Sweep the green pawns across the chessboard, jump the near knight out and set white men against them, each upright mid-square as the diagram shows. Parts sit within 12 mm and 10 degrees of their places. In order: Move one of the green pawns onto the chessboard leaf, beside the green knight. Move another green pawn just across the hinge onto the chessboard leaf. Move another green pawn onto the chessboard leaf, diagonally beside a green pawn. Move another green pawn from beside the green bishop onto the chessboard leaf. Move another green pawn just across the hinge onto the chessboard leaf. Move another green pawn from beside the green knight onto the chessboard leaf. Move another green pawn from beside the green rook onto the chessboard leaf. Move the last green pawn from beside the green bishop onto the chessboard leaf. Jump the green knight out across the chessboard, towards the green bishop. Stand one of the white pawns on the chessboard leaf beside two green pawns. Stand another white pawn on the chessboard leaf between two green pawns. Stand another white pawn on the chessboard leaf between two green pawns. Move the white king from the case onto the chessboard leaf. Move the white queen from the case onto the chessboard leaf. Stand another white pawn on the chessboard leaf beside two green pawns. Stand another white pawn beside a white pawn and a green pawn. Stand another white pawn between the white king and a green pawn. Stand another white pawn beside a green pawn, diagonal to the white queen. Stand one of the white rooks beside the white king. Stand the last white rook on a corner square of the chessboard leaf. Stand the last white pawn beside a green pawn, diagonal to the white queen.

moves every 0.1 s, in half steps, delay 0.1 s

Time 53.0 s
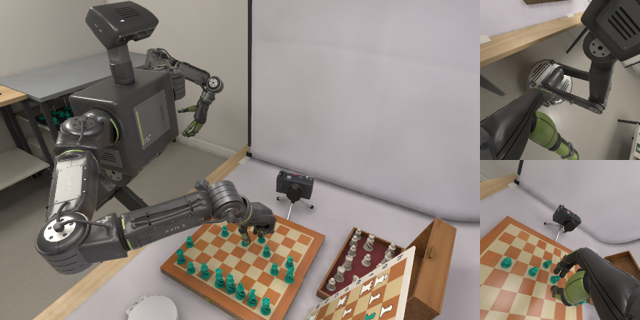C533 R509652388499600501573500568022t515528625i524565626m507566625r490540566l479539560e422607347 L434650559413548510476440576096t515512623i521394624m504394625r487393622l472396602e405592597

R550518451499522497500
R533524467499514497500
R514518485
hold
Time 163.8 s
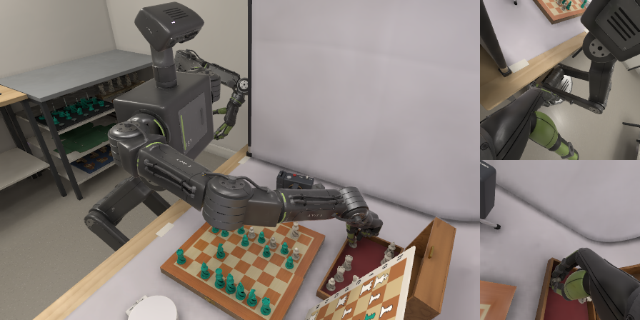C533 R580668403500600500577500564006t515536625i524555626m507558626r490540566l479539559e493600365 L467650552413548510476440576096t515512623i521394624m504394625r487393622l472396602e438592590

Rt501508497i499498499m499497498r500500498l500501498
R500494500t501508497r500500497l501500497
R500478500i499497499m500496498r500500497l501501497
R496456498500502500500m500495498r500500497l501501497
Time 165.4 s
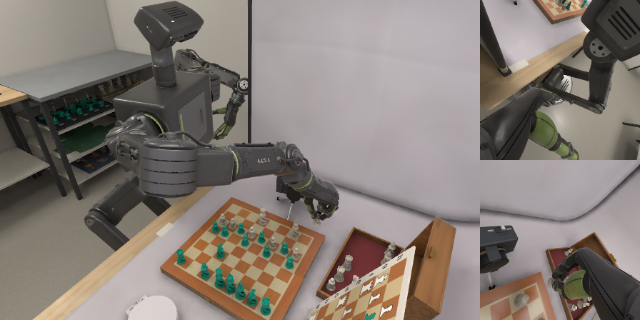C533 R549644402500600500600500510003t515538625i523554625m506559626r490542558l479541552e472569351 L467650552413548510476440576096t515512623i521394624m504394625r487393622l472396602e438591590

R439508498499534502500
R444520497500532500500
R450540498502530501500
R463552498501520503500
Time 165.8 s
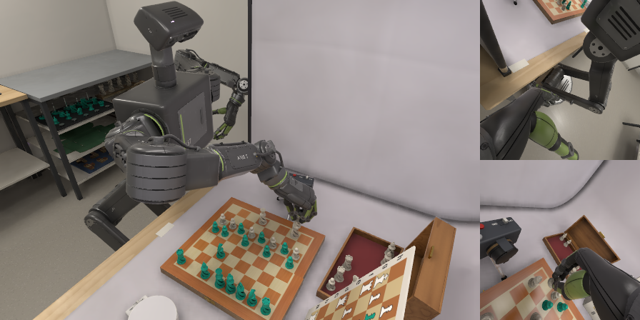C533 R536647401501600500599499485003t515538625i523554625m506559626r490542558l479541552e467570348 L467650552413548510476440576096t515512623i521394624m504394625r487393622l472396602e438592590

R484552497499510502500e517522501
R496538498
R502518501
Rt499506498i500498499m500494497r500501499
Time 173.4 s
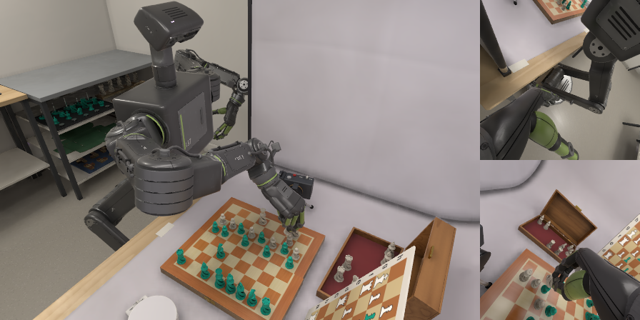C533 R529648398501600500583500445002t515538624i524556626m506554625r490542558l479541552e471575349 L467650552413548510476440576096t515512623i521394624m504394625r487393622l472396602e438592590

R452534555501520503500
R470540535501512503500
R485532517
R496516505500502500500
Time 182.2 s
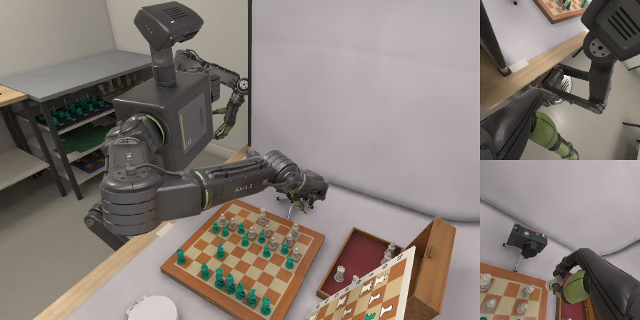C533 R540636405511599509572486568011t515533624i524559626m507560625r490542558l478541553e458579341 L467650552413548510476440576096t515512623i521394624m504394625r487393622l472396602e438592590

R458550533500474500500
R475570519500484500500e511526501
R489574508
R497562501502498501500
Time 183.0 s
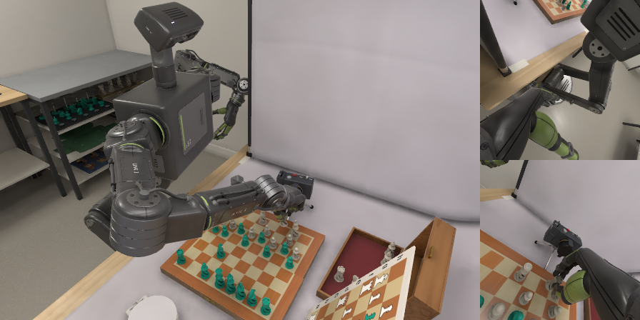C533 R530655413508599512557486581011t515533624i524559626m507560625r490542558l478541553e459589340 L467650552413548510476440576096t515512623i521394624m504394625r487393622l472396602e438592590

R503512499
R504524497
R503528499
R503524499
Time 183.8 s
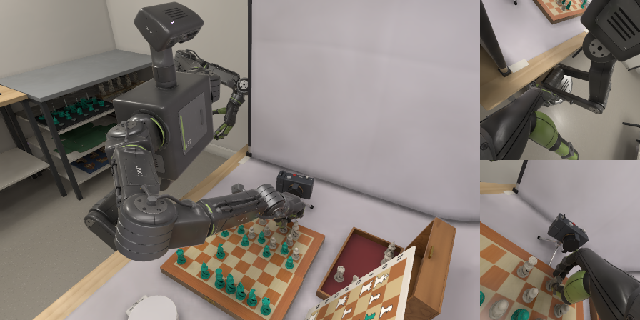C533 R530662413508599512557486581011t515533624i524559626m507560625r490542558l478541553e461592341 L467650552413548510476440576096t515512623i521394624m504394625r487393622l472396602e438592590

Rt500497500i500504500m501503500
Rt500495500i500505500m500505500
Rt500493500i500509500m500508500r500498503l501498502
Rt500496500m500505500r500499504l501498503
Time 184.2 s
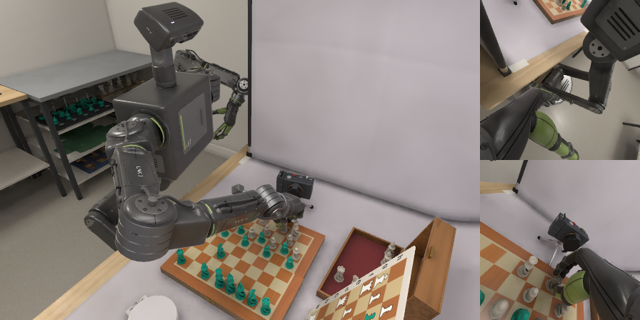C533 R530662413508599512557486581018t515530624i524562626m507563625r490542558l478541553e461592341 L467650552413548510476440576096t515512623i521394624m504394625r487393622l472396602e438592590

Ri500504500m500503500r500500504l500499502
Rr500500504l500500502
Rr500500502
Rr500500502l501500502
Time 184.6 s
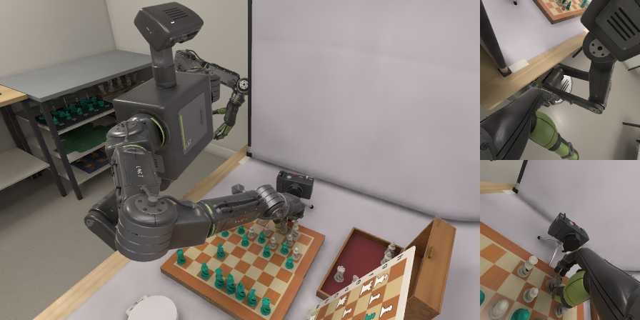C533 R530662413508599512557486581028t515526624i524569626m507569625r490541563l478539556e461592341 L467650552413548510476440576096t515512623i521394624m504394625r487393622l472396602e438592590

Rr500500502
Rl500500502
Rr500499501l500500502
hold
R501496498r500499501
R501476498
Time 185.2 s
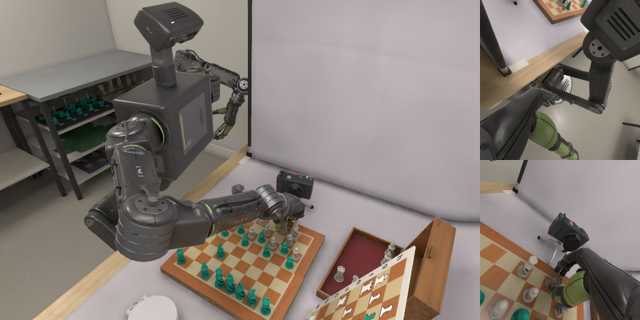C533 R530662413508599512557486581028t515525624i524569626m507569625r490540566l478539559e461592341 L467650552413548510476440576096t515512623i521394624m504394625r487393622l472396602e438592590

R504454495e496474500
R517442479499502502500
R533442458496504503500
R549460439494506504500
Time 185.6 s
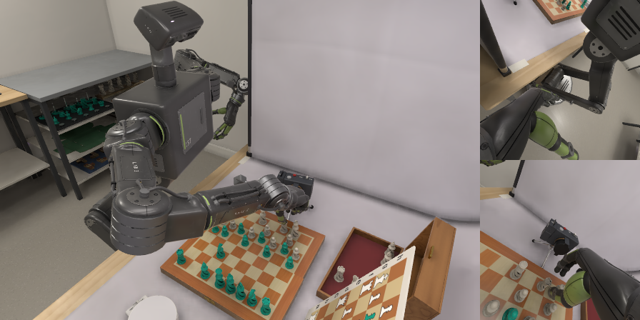C533 R533653410508599511558487580028t515525624i524569626m507569625r490540566l478539559e460588340 L467650552413548510476440576096t515512623i521394624m504394625r487393622l472396602e438591590

R560480429493506505500
R565496425493506505500
R563504424493508505500e532508513
R563512424494508504500e532504516
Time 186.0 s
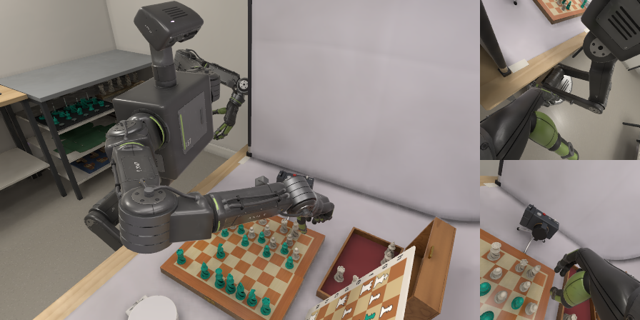C533 R545649395504600506562493578028t515525624i524569626m507569625r490540566l478539559e462588342 L467650552413548510476440576096t515512623i521394624m504394625r487393622l472396602e438591590

R562518425494508504500
R558526430494508504500
R552530438494506504500
R537532455496504503500
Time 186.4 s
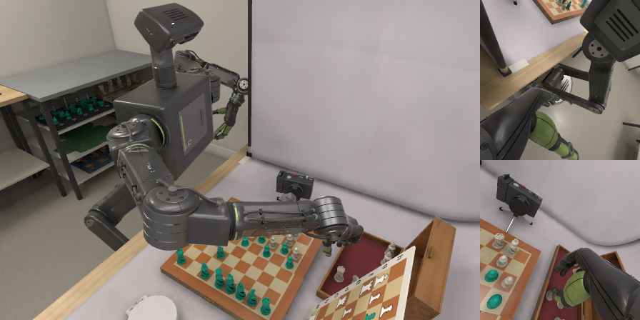C533 R558654380501600502566498575028t515525624i524569626m507569625r490540566l478539559e470591345 L467650552413548510476440576096t515512623i521394624m504394625r487393622l472396602e438592590

R523530471497504501500
R510518485
R503506495
hold
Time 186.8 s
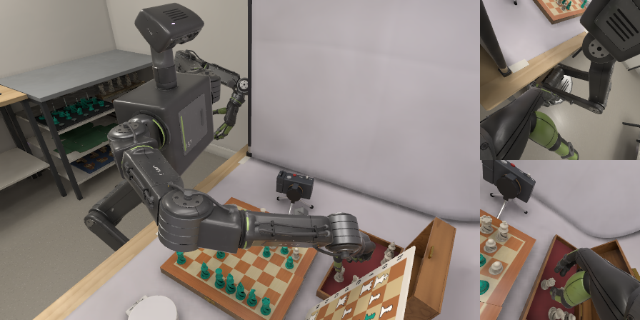C533 R562659374500600500568500574028t515525624i524569626m507569625r490540566l478539559e475596348 L467650552413548510476440576096t515512623i521394624m504394625r487393622l472396602e438592590

hold
hold
R500510500
R499522502
R499528502
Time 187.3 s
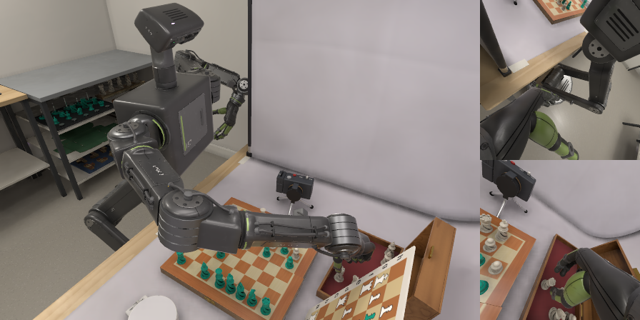C533 R562661375500600500568500573028t515525624i524569626m507569625r490540566l478539559e475596348 L467650552413548510476440576096t515512623i521394624m504394625r487393622l472396602e438592590

R500526500e503504504
R501520498e503502504
R501514498
R498512499
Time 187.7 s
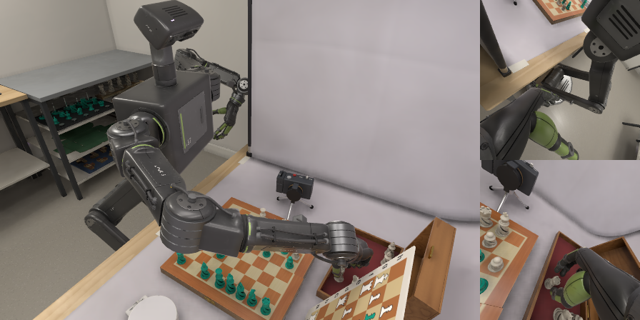C533 R562666375500600500568500573028t515525624i524569626m507569625r490540566l478539559e476597349 L467650552413548510476440576096t515512623i521394624m504394625r487393622l472396602e438591590

hold
hold
Rt500505500i500494500m500495500
hold
Ri500493500m500495500
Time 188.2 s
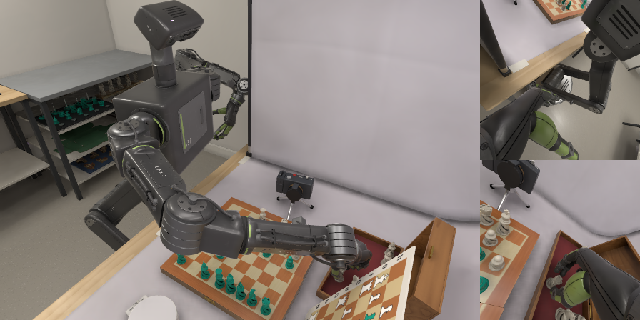C533 R562667375500600500568500574026t515527624i524567626m507568625r490540566l478539559e476598349 L467650552413548510476440576096t515512623i521394624m504394625r487393622l472396602e438591590

Rt500504500i500494500m500495500
Ri500494500m500495500
Rt500504500i500493499m500495500
Rt500501499i499497499m499499499
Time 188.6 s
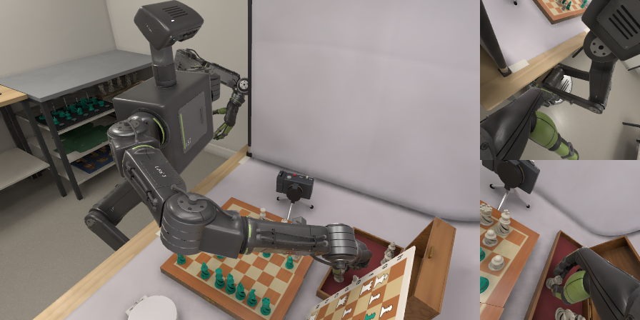C533 R562667375500600500568500574014t515531624i524559626m507561626r490540566l478539559e476598349 L467650552413548510476440576096t515512623i521394624m504394625r487393622l472396602e438591590

Rt501506498i499497499m499498499r500500498l501500499
R500496500t501509498r500500497l501500497
R500484500t501508498m500498499
R498466499t500505499r500500497l500500497
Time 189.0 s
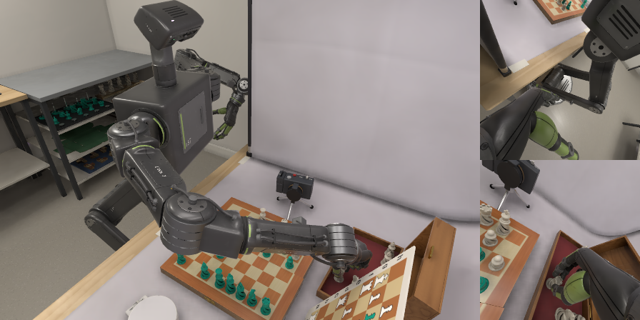C533 R562666375500600500568500573012t515532624i524558626m506560625r490540565l479539558e476598349 L467650552413548510476440576096t515512623i521394624m504394625r487393622l472396602e438591590

R495444502500498500500r500500497
R489430510499494502500l500501498
R473422525500488500500r500501498
R453426542500480500500e474460485
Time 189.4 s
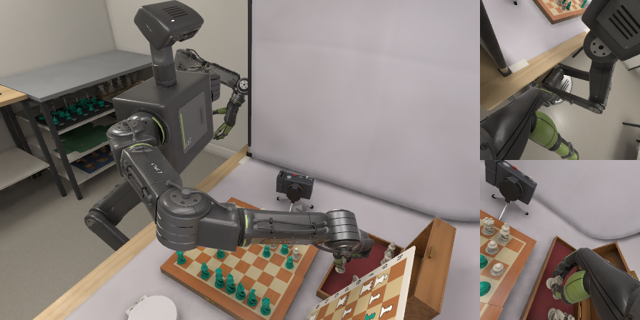C533 R561656376500600500566500575012t515532624i524558626m506560625r490540561l479540555e475593348 L467650552413548510476440576096t515512623i521394624m504394625r487393622l472396602e438591590

R439436553500474500500r500501499e469462485
R431446560501470503500t501506498i499496498m500497499r500501499l500500499e468468487
R430454562501470503500t501508498i499495498m500496499r500501498
R430458564502468501500l500501498
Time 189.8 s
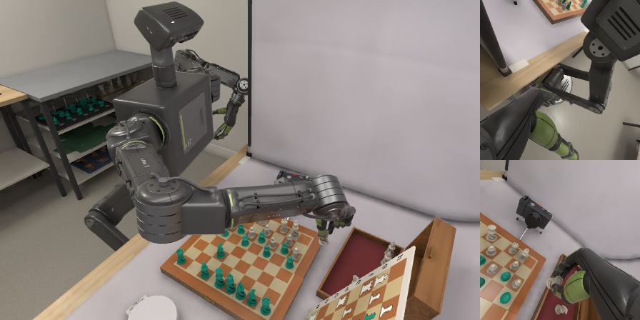C533 R549642386500600499552500585012t515532624i524558626m506560625r490541560l478540554e468586344 L467650552413548510476440576096t515512623i521394624m504394625r487393622l472396602e438592590

R429464566502466501500i499496499r500501498
R426468567500466500500e485486495
R425474568499466502500e491480500
R424476570501466503500
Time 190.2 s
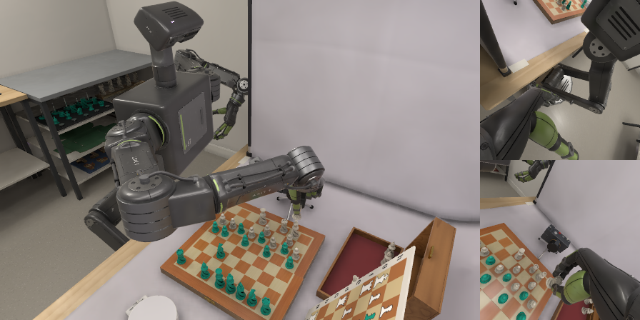C533 R534634400501600499530500595011t515532624i524557626m506560625r490542558l478541552e463583343 L467650552413548510476440576096t515512623i521394624m504394625r487393622l472396602e438591590

R423482569501466503500
R423484568502466501500
R425492568502466501500e509492504
R425500568501466503500e519486511
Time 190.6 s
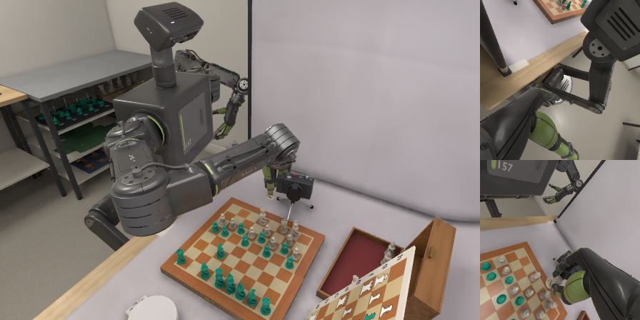C533 R517629415500600499506501600011t515532624i524557626m506560625r490542557l478541552e462580343 L467650552413548510476440576096t515512623i521394624m504394625r487393622l472396602e438592590

R425510568501468503500
R429524566502468501500
R437546558502472501500
R449566547500476500500e539520516
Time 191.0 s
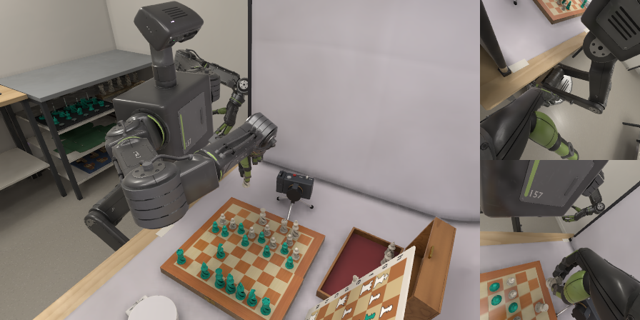C533 R501631430500600500481500598011t515532624i524557626m506560625r490542557l478541552e467579345 L467650552413548510476440576096t515512623i521394624m504394625r487393622l472396602e438592590

R470580526500486500500e530528512
R489584508e518538504
R499572497502500501500e509540500
R500552496e507526503
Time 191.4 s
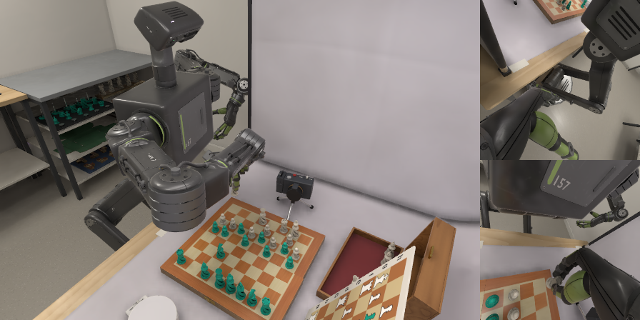C533 R494648437500600499470501595011t515532624i524557626m506560625r490542557l478541552e474585348 L467650552413548510476440576096t515512623i521394624m504394625r487393622l472396602e438592590

R501530498
hold
hold
hold
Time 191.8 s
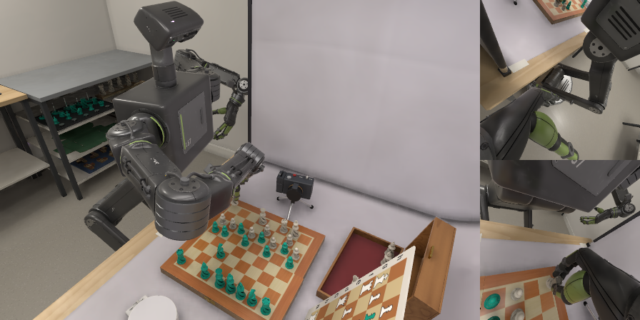C533 R494655437500600500470500595011t515532624i524557626m506560625r490542557l478541552e475589348 L467650552413548510476440576096t515512623i521394624m504394625r487393622l472396602e438591590

hold
hold
R502498496
hold
R504500497
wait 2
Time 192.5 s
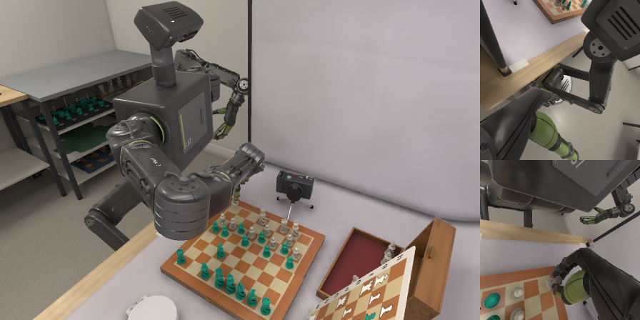C533 R494655437500600500470500595011t515532624i524557626m506560625r490542557l478541552e475589348 L467650552413548510476440576096t515512623i521394624m504394625r487393622l472396602e438592590

R501510498
R502522496
R502528496
R499526497
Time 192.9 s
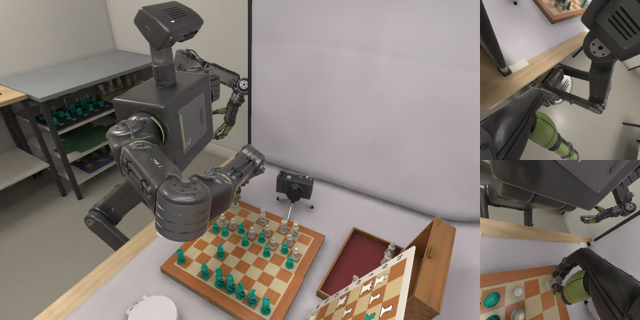C533 R494657437500600500470500595011t515532624i524557626m506560625r490542557l478541552e475590348 L467650552413548510476440576096t515512623i521394624m504394625r487393622l472396602e438592590

R499518497
R501512498t500506499i499497499m500497499
Rt500502500i500499500m500499500
Rt500499500i500501500m500501500
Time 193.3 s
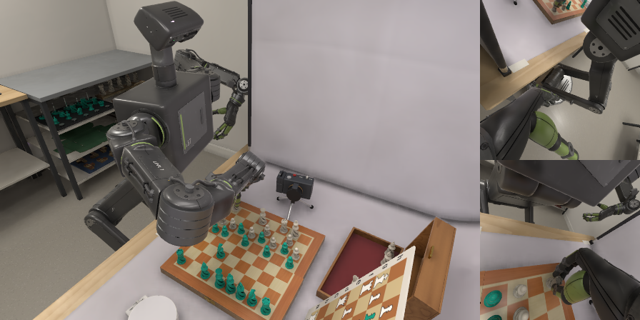C533 R494662437500600500470500595011t515532624i524557626m506560625r490542557l478541552e476593349 L467650552413548510476440576096t515512623i521394624m504394625r487393622l472396602e438592590

Rt500497500i500503500m500503500
Rt500495500i500505500m500505500
Rt500492500i500511500m500508500r500498503l500499502
Rt501496500i500508500m500506500r500497504l501497503
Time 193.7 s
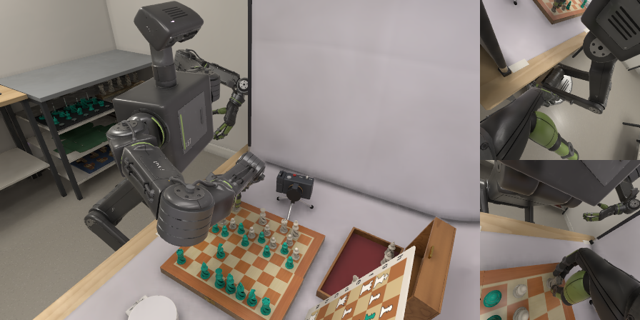C533 R494662437500600500470500595018t514529625i524561626m506563626r490542557l478541552e476593349 L467650552413548510476440576096t515512623i521394624m504394625r487393622l472396602e438592590

Rr500499506l500499503
Rl500500502
Rr500501503l500500502
Rr500500502
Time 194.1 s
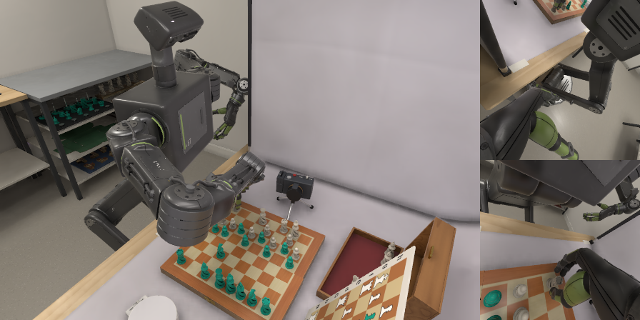C533 R494662437500600500470500595029t515525625i524569626m506569626r490540563l478540556e476593349 L467650552413548510476440576096t515512623i521394624m504394625r487393622l472396602e438592590

Rr500500502l500500502
hold
Rl501500502
hold
R501496498
R501472498
R502446496500502500500
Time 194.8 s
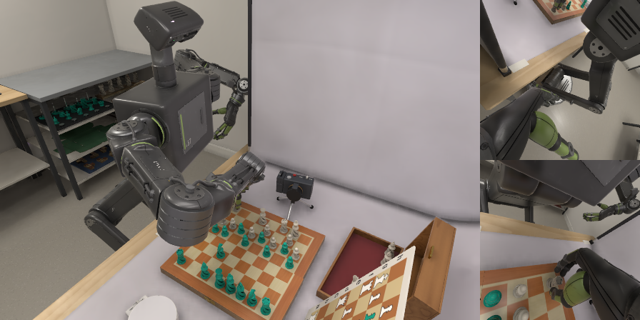C533 R494662437500600500470500595029t515525625i524569626m506569626r490540566l479539559e476593349 L467650552413548510476440576096t515512623i521394624m504394625r487393622l472396602e438592590

R507424490500510500500e478456490
R513418482500520500500t500501500i500498500m500499500e466450484
R521426475502528501500t500506499i500496499m500497499r500500499e459462483
R525444472501534503500t500503500i500497500m500497500r499500500e459472483
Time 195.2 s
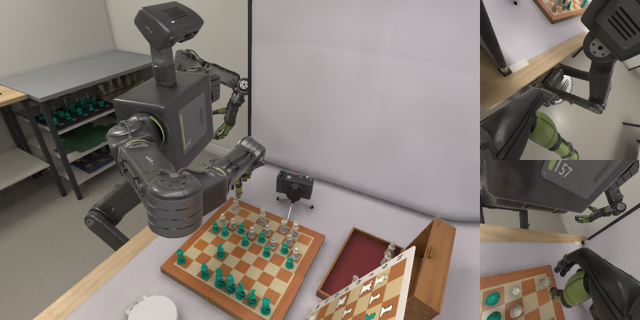C533 R496647435500600500477501597028t515525625i524568626m506569626r490540566l479539559e471585346 L467650552413548510476440576096t515512623i521394624m504394625r487393622l472396602e438592590

R526460468499536502500t500504499i500497499m500498499r500500499e459480483
R526468468500536500500t500499500i499500500m500501500r500500501e460482486
R527474471500536500500t500499500i500501500m500499500e461484484
R527476471500536500500i500501500e466486488
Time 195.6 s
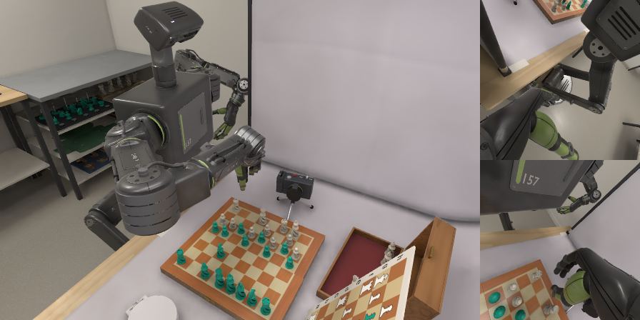C533 R501637429499600500503500600021t515529624i524564625m506566625r490540566l479539559e462580343 L467650552413548510476440576096t515512623i521394624m504394625r487393622l472396602e438592590

R528478469500536500500m500499500e469486492
R528480469500536500500
R525484470500536500500
R525486470500536500500
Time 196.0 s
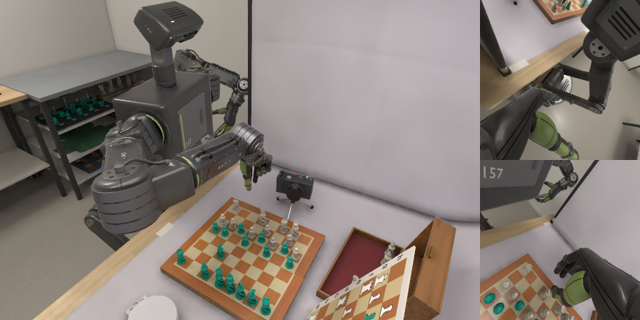C533 R507633423499600500530500595022t515528624i524565625m506565625r490540567l479539559e456577341 L467650552413548510476440576096t515512623i521394624m504394625r487393622l472396602e438592590

R527486471501536498500
R527488471501536498500
R527490471500536500500
R527490471500536500500e488482503
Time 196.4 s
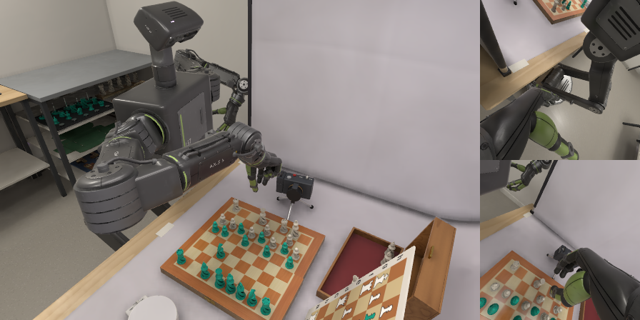C533 R512630417500600500554500584022t515528624i524565625m506565625r490540567l479539559e451576340 L467650552413548510476440576096t515512623i521394624m504394625r487393622l472396602e438592590

R528490469500536500500
R526490468500536500500
R525492470500536500500
R527494471500536500500
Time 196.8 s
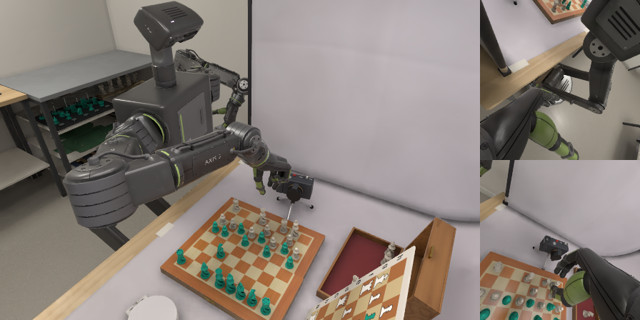C533 R518628411499600500575500566022t515528624i524565625m506565625r490540567l479539559e448573340 L467650552413548510476440576096t515512623i521394624m504394625r487393622l472396602e438592590

R527496471500536500500
R527496471500536500500
R527494471500536500500
R527496471500536500500e507482508
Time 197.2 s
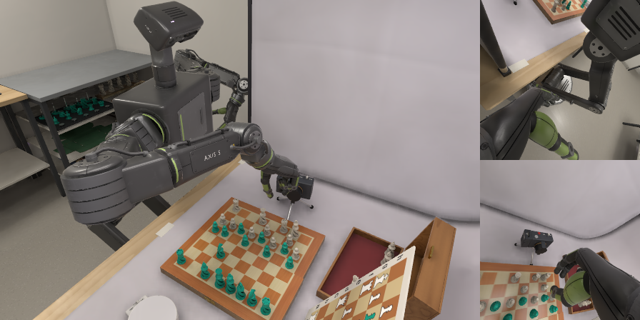C533 R524627404500600501590500543022t515528624i524565625m506565625r490540567l479539559e448571340 L467650552413548510476440576096t515512623i521394624m504394625r487393622l472396602e438592590

R527498471500538500500
R527498471498536499500
R527498471500536500500
R527498471500536500500
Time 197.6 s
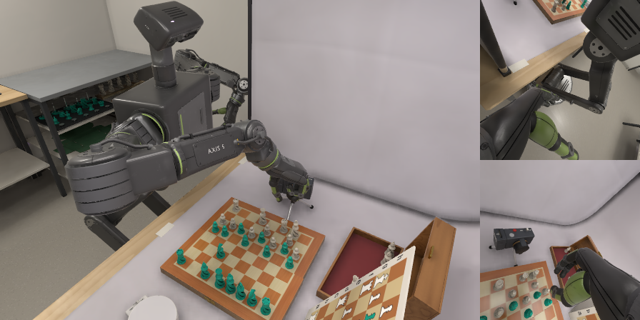C533 R529627398500600500598500517022t515528624i524565625m506565625r490540567l479539559e450568342 L467650552413548510476440576096t515512623i521394624m504394625r487393622l472396602e438592590

R527500471500536500500
R527502471500536500500
R527502471500536500500
R526502473500536500500e524482516
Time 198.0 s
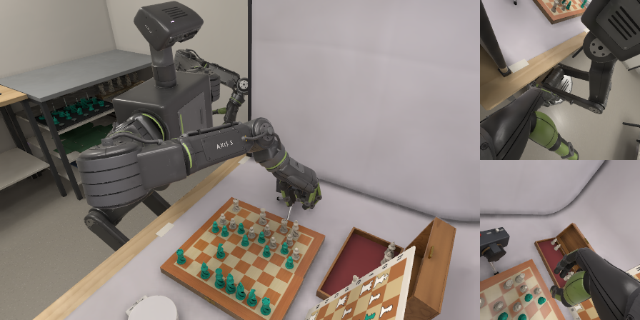C533 R535627392500600501600500490022t515528624i524565625m506565625r490540567l479539559e453567343 L467650552413548510476440576096t515512623i521394624m504394625r487393622l472396602e438592590

R527502471500536500500e525484517
R527502471500536500500
R525504470500536500500
R527504471500536500500
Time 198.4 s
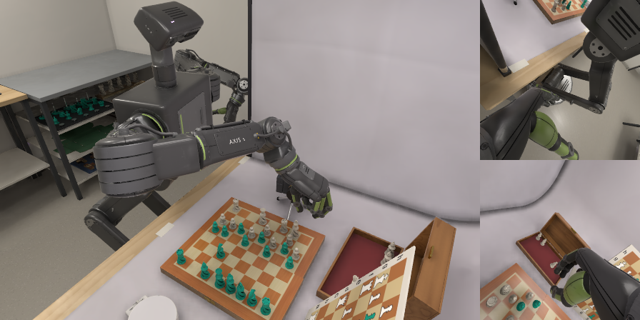C533 R541627387500600501593500464022t515528624i524565625m506565625r490540567l479539559e459565346 L467650552413548510476440576096t515512623i521394624m504394625r487393622l472396602e438592590

R527504471499536502500
R527506471499536502500
R527506471500536500500
R527508471498536499500e533496520
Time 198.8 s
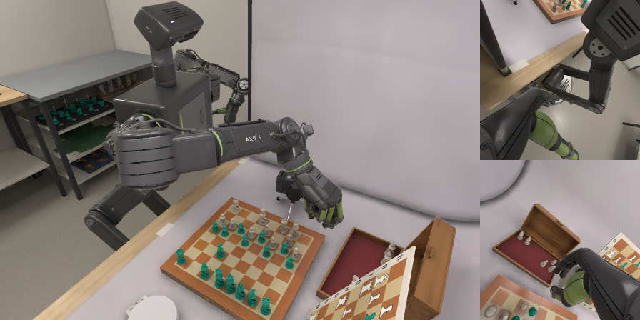C533 R546628380499600501580501440022t515528624i524565625m506565625r490540567l479539559e466564350 L467650552413548510476440576096t515512623i521394624m504394625r487393622l472396602e438592590

R525508470498536499500e534494523
R525510470500536500500e534498523
R528510469500538500500
R527510471500536500500
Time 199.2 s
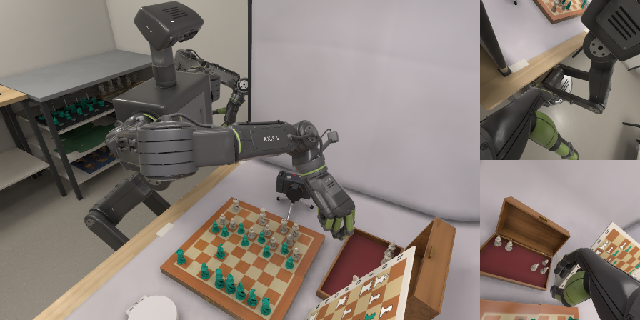C533 R552630374500600500561500421022t515528624i524565625m506565625r490540567l479539559e473563354 L467650552413548510476440576096t515512623i521394624m504394625r487393622l472396602e438592590

R527512471500536500500
R525514470500536500500
R525514470500536500500
R526516468500536500500
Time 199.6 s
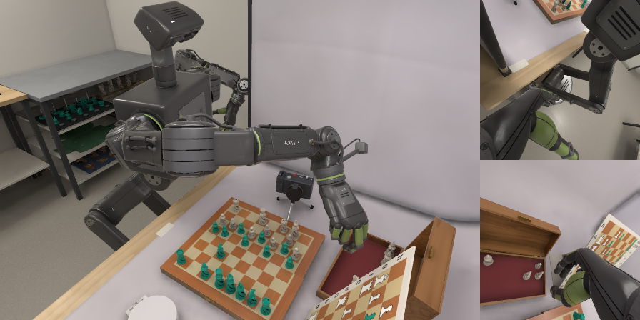C533 R558633368500600500538500407022t515528624i524565625m506565625r490540567l479539559e481566359 L467650552413548510476440576096t515512623i521394624m504394625r487393622l472396602e438592590

R527520471500536500500
R527520471500536500500
R528524469500536500500e542526538
R526528468498536499500
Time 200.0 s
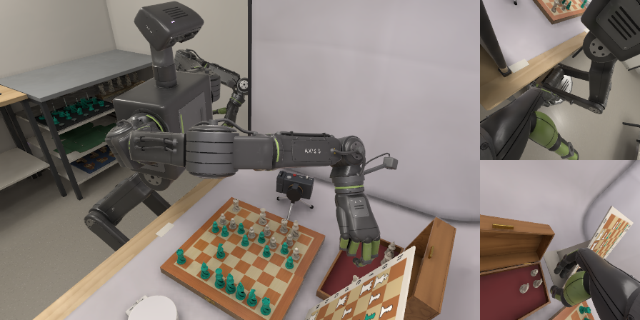C533 R564637362499600500511501401022t515528624i524565625m506565625r490540567l479539559e489571365 L467650552413548510476440576096t515512623i521394624m504394625r487393622l472396602e438592590

R525534470498536499500
R525544472500536500500
R524560474500532500500
R517572477498524499500
